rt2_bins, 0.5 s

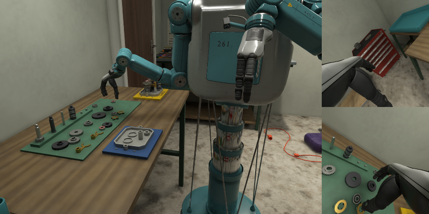R 134 -582 118, 0 0 -100, -23 -97 0, 71, tips 15 3 124, 24 87 125, 6 91 125. L 468 66 315, 0 0 -100, -100 0 0, 96, tips 15 12 123, 21 -106 124, 4 -106 125. Base. Camera 1014 95 471, -85 -38 -37, -40 91 -2

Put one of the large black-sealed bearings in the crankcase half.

0 124 137 94 127 128 128 137 128 135 128 128 122 128 128 119 128 128 128 128 128 128 128 0 128 128 128 128 128 128 128 128 128 128 128 128
